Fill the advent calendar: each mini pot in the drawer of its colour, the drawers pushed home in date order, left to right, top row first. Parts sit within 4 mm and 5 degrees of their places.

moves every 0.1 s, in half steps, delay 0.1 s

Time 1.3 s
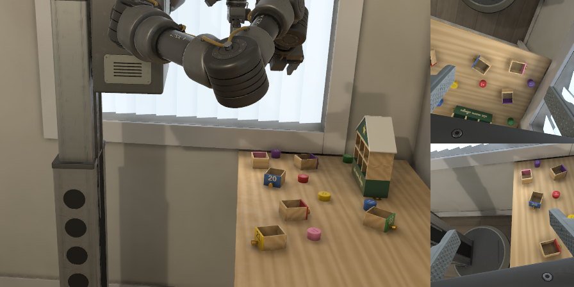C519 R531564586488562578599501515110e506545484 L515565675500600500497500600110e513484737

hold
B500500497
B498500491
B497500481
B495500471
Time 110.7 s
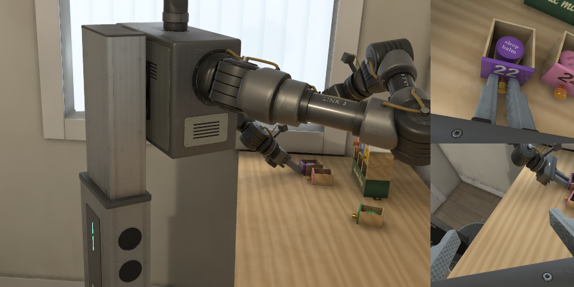C519 R568592594452562562580501560110e595572492 L578669685579559517521500402012e494590723

L502448498501500494500
L506450499501502494500
L510458500503504496500
L514470499500504498500
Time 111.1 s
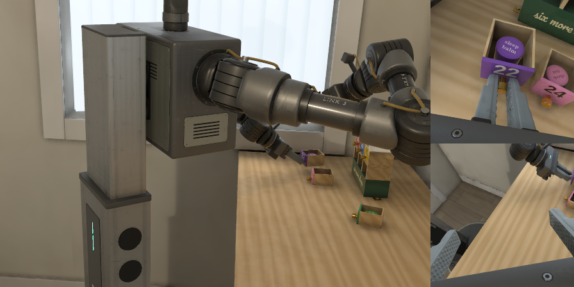C519 R568592594452562562580501560110e595572492 L579659685581556516520500402012e492585726

L519478497500504498500
L521484498500506498500
L525488496500508500500
L531492497500510502500
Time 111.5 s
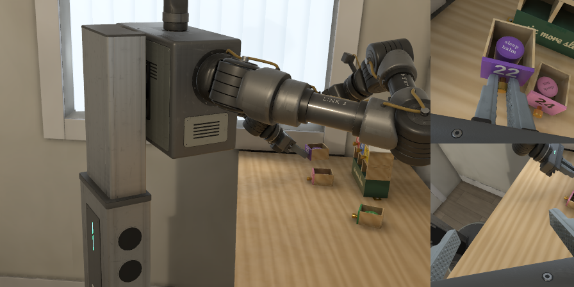C519 R568592594452562562580501560110e595572492 L583654684582556513516500401012e494582725

L538496494500512502500e522484490
L540500495500512502500
L540502495500512502500
L537500496500512502500
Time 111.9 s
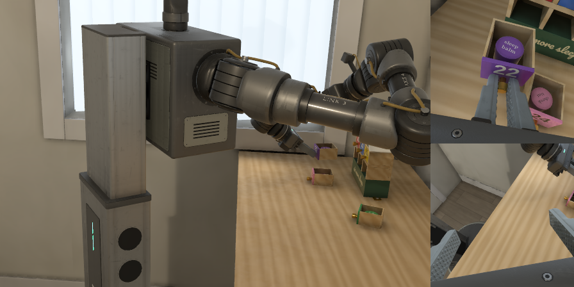C519 R568592594452562562580501560110e595572492 L591654683582557506508500400012e498580723

L531500497500512502500
L527500499500508502500
L523500498500508502500
L521498496500506502500
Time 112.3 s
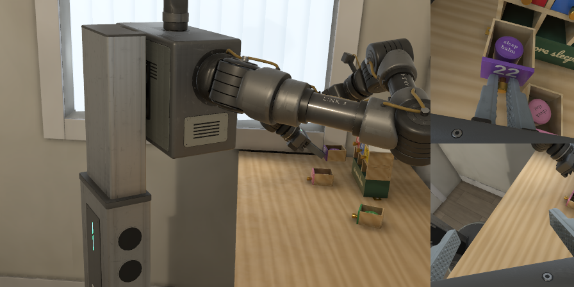C519 R568592594452562562580501560110e595572492 L598654683581558500500500400012e501579721

L521498498500506500500
L519500497500506500500
L514500499500506502500
L513500498
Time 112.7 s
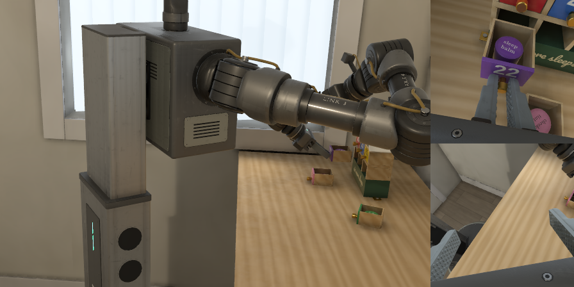C519 R568592594452562562580501560110e595572492 L602654682581559497496500400012e503579720

L508500499502502500500
L504500499
hold
hold
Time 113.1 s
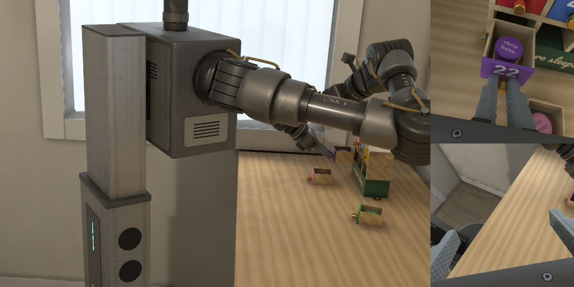C519 R568592594452562562580501560110e595572492 L604654682580560496494501400012e505578719

hold
hold
L514498499498500500500
L531498497498498500500
L552500495498498500500
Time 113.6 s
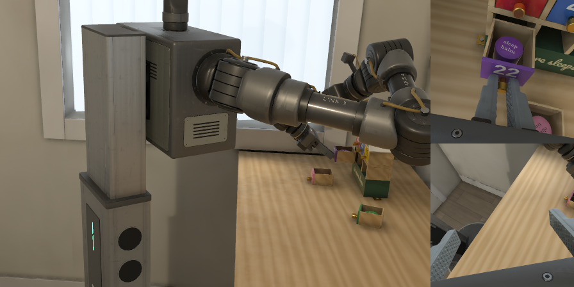C519 R568591594452562562580501560110e595572492 L607654682580560495494500400012e506579717

R500500498 L564502493
L574498495
L570498496
L555500498
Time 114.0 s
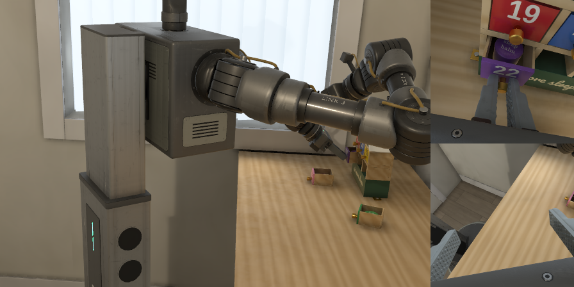C519 R568591593452562562580501560110e595572492 L618655681580560495495499400012e514581709

L539500499
L529500499
L525502498
L525502498
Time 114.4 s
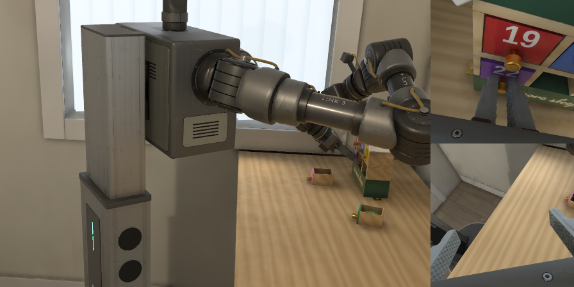C519 R568591593452562562580501560110e595572492 L623655681580560496495500400012e517582705

L525502498
hold
hold
hold
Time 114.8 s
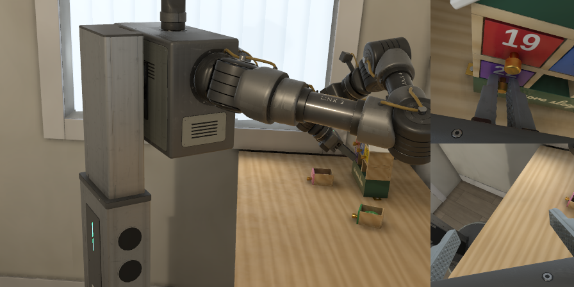C519 R567591593452562562580501560110e595572492 L623655681580560495495499400012e517582705

L512502500500500498522
L498502500
L480502500e486494520
L460502497e479490529
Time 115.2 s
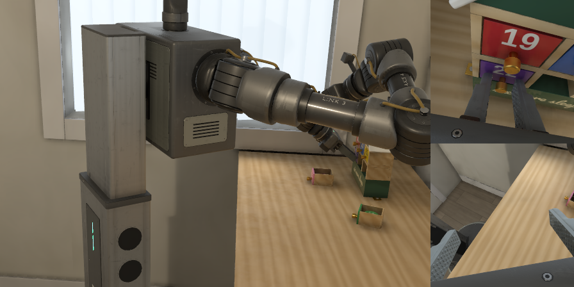C519 R569592593452562563580501560110e595572492 L622655680580560495494500400034e516581707

R496498501 L431498476500502498500e467490539
R495498503 L418496447498506498500e467492537
L437498408498512498500
L469500377500516498500
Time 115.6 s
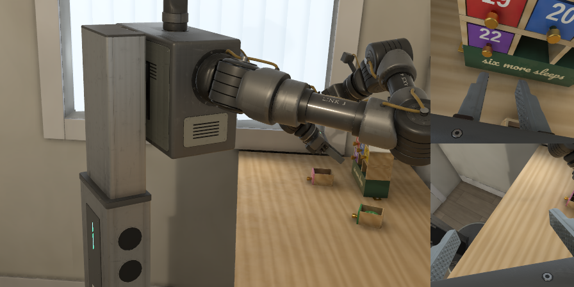C519 R568591594452562562580501560110e595573492 L608654670580559492490499400034e511580712

L485500357500518498500
L485498355499518496500
L482496359499516496500
L482496363499516496500e541512440
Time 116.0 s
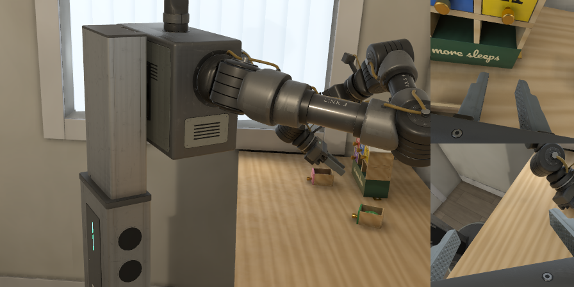C519 R568592594452562562580501560110e595572492 L605654641580557482478499402034e519583703

R498500500 L484496361498518498500
L484496359500518498500
L484498363500516498500
L486498376498516498500
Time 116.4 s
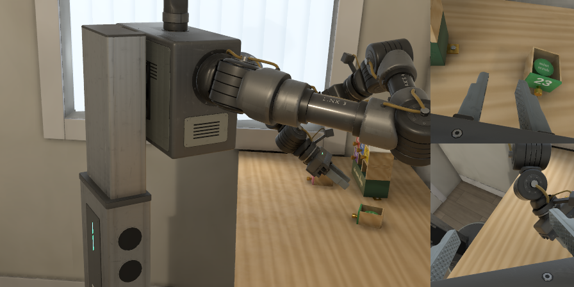C519 R568592593452562562580501560110e595572492 L602653612578555472466500406034e527586688

R500498500 L488510417498510498500
L495522460498506498500
L498520487
L500506500500500500500
